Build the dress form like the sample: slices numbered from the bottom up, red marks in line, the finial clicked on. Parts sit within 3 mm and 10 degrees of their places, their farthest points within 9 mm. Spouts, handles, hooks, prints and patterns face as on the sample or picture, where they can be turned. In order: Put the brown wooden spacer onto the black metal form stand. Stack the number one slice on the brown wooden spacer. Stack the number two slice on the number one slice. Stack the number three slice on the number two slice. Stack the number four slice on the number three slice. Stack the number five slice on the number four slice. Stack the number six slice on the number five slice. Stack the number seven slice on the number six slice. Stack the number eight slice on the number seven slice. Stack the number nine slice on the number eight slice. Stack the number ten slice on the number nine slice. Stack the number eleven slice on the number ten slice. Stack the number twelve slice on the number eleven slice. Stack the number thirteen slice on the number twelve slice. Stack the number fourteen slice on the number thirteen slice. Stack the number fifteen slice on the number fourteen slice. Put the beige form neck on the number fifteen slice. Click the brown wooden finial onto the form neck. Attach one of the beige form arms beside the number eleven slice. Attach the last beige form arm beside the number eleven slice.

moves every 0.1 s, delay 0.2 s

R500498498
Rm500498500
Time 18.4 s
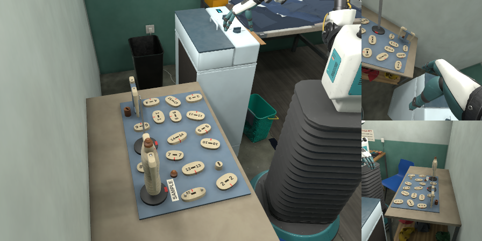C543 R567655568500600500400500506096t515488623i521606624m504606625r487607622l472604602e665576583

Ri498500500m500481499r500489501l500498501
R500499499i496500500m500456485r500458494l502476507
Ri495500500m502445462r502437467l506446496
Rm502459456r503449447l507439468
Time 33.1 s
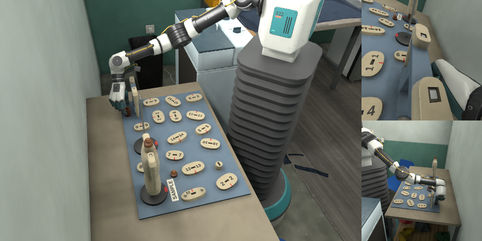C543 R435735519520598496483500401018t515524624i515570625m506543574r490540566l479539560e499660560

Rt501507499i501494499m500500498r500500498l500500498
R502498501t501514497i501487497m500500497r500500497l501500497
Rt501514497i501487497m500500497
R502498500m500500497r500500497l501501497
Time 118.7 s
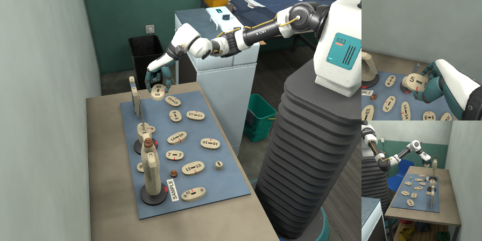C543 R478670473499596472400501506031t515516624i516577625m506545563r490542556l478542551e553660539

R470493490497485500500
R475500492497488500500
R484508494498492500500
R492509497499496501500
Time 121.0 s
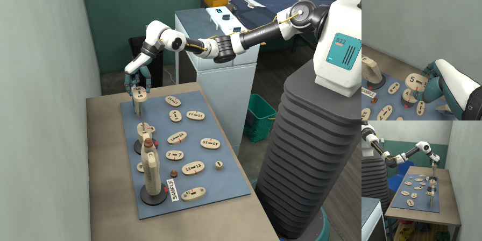C543 R461669467510594467403501474031t515516624i516577625m506545563r490542556l478542551e545657524

R502504500
R501504500
R501504499
hold
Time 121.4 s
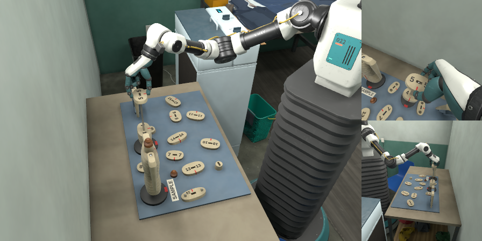C543 R461671467510594467403501474031t515516624i516577625m506545563r490542556l478542551e546658525

hold
hold
R502506500
R502516500
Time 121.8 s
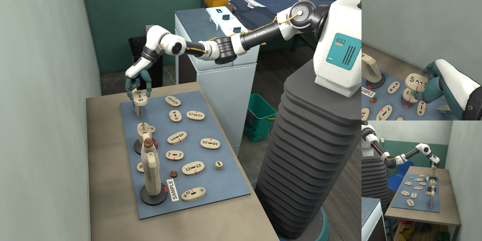C543 R461673467510594467404501474031t515516624i516577625m506545563r490542556l478542551e546659525

R502531500
R501540500
R502549500
R501550500
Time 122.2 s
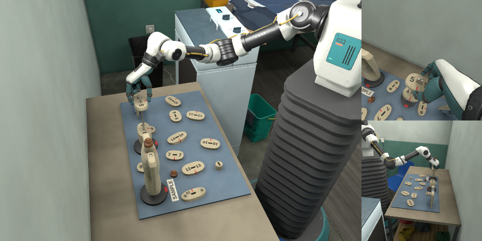C543 R461681467510594467404501474031t515516624i516577625m506545563r490542556l478542551e548661525

R502549500500500500500t502515498i501485498r500501500
R502546500
R502535500
R502526500
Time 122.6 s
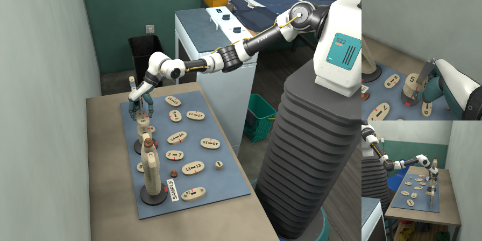C543 R461702467510594467404501474031t516516624i515577625m506545563r490543556l478542551e553668523

R501516500
R502510499
hold
R502500500
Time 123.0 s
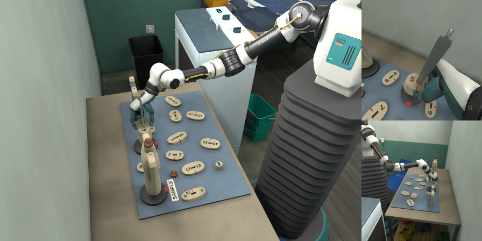C543 R461712467510594467404501474031t516516624i515577626m506545563r490543556l478542551e555671520

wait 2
R502498500t500508499i500492499
R502496501t499500500i500499500
R501492504t500498500i500502500
R500487510501499500500t500495500i500504500
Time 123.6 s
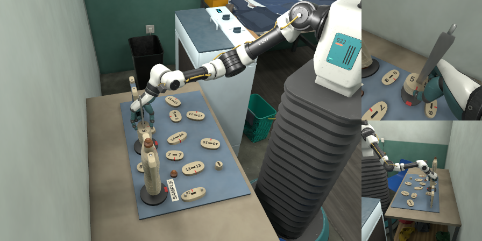C543 R461713467510594467404501474031t516516624i515577626m506545563r490543556l478542551e555671520

R502482518502494501500t500491500i500508500m500499503r500499502l500499501
R506482523504489502500t499493500m500499506r500500504l501498505
R510485524506485503500t499497500i500504500r500499504l500499504
R514489521507483503500m500500506r500497504l501498504
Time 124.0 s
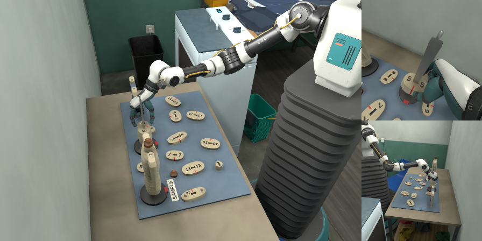C543 R461709471511594469404501471038t516511624i515582626m506545563r490543556l478541551e554669524

R515493517507481503500i500499500m500500505r500497504l500499504
R515495514507481504500m500499505r500499505l501499504
R515497512506481504500
R514498511506481505500r500500502
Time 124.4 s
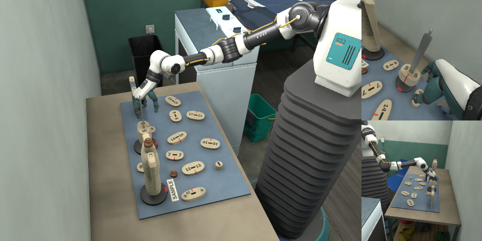C543 R465705480512597480413501451043t515508624i515586626m506544571r490540562l479539556e554663536

R514500509506481505500r500500501l500500501
R513502507506482506500
R513503504506482506500
R513505503505482506500
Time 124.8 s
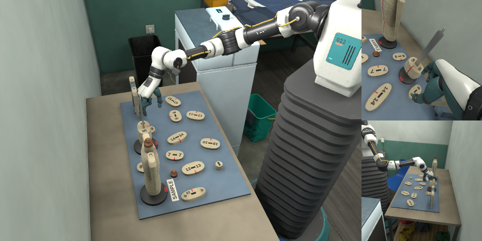C543 R470706485509599491429500430042t515508624i515585626m506543574r490540566l479539559e554659543

R512506502504481507500
R511507502504481507500
R511508501504482507500
R511509500503482507500
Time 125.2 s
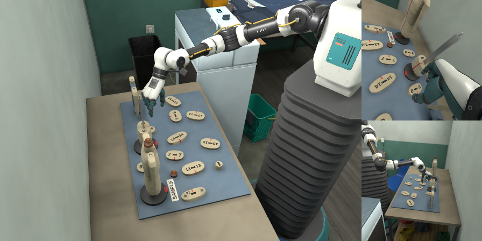C543 R475708487501600500449500414042t515508624i515585626m506543574r490540566l479539560e556657547

R511511499502482508500
R511512499502481508500
R510512499502481508500
R510513500501481508500
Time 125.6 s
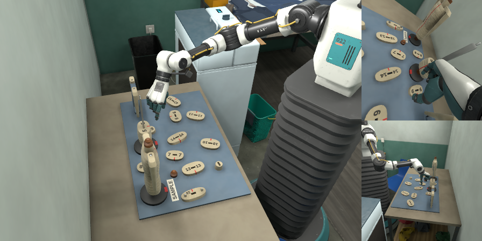C543 R478712488491600503472500404042t515508624i515585626m506543574r490540566l479539560e557657549

R511513499501482509500
R511513499500482509500
R511512499499482509500
R511512500499482509500
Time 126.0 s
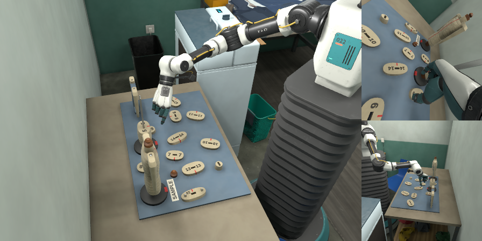C543 R481718488479598501497500400042t515508624i515585626m506543574r490540566l479539560e559658550

R512512500499481509500
R512512500498481509500
R511512500497482508500
R511511501497483508500
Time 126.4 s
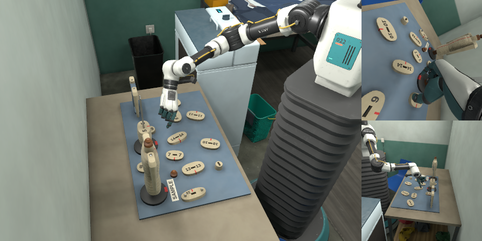C543 R485723487467594493522500402042t515508624i515585626m506543574r490540566l479539560e561658551

R510511500497484508500
R510511500497486507500
R508511500497489505500
R505509500498493503500
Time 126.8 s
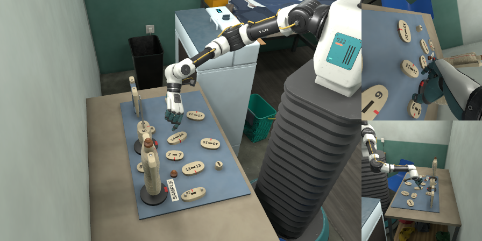C543 R489728487460589481544500410042t515508624i515585626m506543574r490540566l479539560e562659552

hold
hold
R501498499500500500500
hold
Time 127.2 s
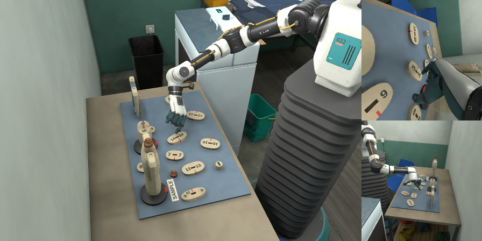C543 R491732487458587473554500416042t515508624i515585626m506543574r490540566l479539560e563661551

hold
R501499500 B502497500
B509487500
B519473500
B527463500
B529459500
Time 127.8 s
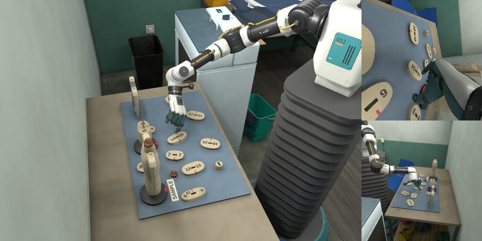C543 R490731487458586473554500416042t515508624i515585626m506543574r490540566l479539560e561661552

B527462500
B520471500
B510486500
hold
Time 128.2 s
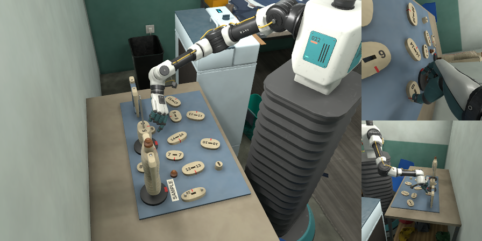C543 R468733491459587473554499416042t515508624i515585626m506543574r490540566l479539560e541662554

hold
hold
R497500501500500500500
hold
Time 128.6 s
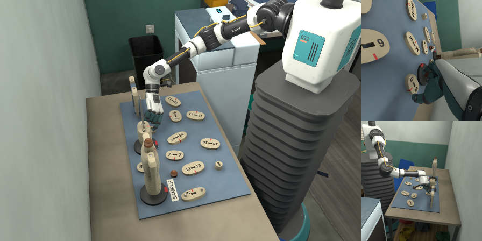C543 R466732491458587473554500416042t515508624i515585626m506543574r490540566l479539560e537660557

hold
hold
hold
hold
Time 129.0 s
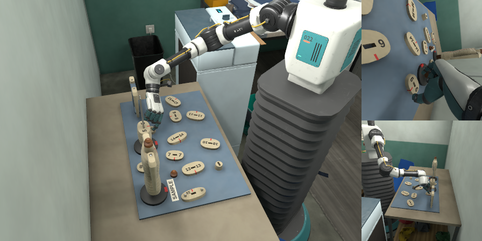C543 R465732492458587473554500416042t515508624i515585626m506543574r490540566l479539560e537661555

hold
R499504498
R496510496
R495514495
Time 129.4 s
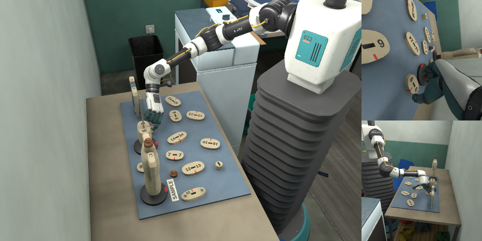C543 R465732491458587473554500416042t515508624i515585626m506543574r490540566l479539560e537661556

R496513495t500504500i500497500
R496511496
R497508497t500504500i500497500
R499504498t500501500i500499500
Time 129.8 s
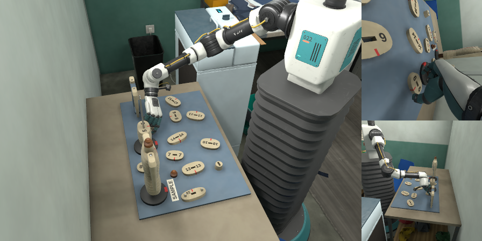C543 R463737490458587473554500416041t515508624i515585626m506543574r490540566l479539560e537666550

R500501499t500506500i500494500m500500499r500500499l500501499
Rt500501500i500498500m500501500r499500500l500501500
Rt501507499i501492499m500500499r500500499l500500499
Rt500499500i500501500m500500501r500500501l501500501
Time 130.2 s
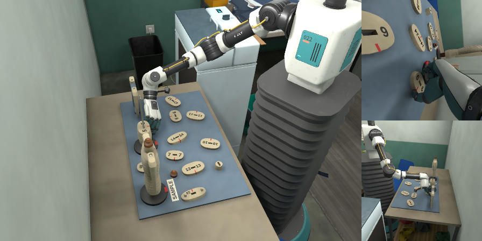C543 R462740489458587473554500416035t515513625i515581626m506543574r490540566l479539559e537668546

Ri500502500
Rt500497500i500503500
Rt500499500
hold
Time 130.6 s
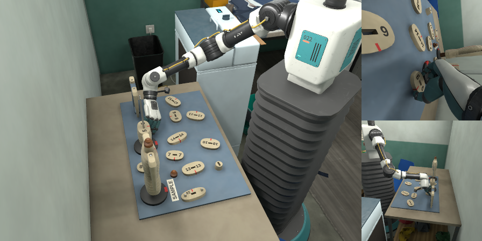C543 R462740489458587473554500416032t515514624i515579626m506543574r490540566l479539560e537668546

hold
R500498500t500506500i500495500
R499499500
Ri500495500
R501498499t500502500i500497500
R501490500t501508499i501492499m500500498r500500498l500500498
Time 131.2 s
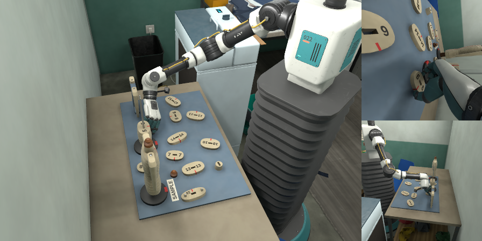C543 R462740490458587473554500416030t515516624i515578626m506543574r490540566l479539560e537668546

R501480501500502500500t501513498i501487498m500500497r500500497
R499470504501506498500t501515498i501486498m500500497l500500497
R499464507502510497500t501516497i501485497m500500497r500500497
R497463508502513496500m500500497r500500497l501500497
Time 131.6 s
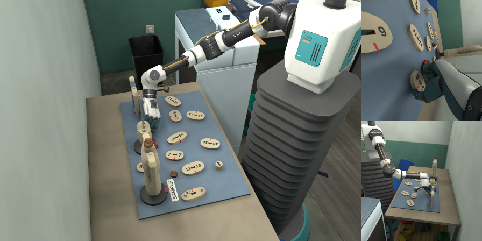C543 R462737490458587473553500415029t515517624i515577625m506544573r490540565l479539558e537667548

R496465506502515496500m500500497r500500497
R493469503501516496500m500500497r500500497l501501498
R491471500501516496500i502485498m500500497r500500497l500500498
R490473496501516497500
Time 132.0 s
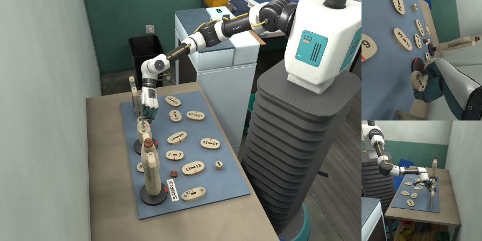C543 R460724493459589483539500408028t515517624i515576625m506544569r490540561l479539555e535655559

R489474493501515498500m500500497r500501497l500500498
R487475490500515498500
R485474488500515499500
R484474485500516499500m500501498r499501499l500501499
